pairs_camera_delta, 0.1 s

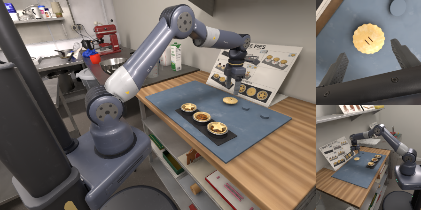R 378 -82 777, 9 87 49, 2 49 -87, 79. Base. Camera 437, -9 -86 -49

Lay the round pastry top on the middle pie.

position x=+1 y=+15 z=+7 rotation rx=+0.0 ry=+0.0 rz=+0.1
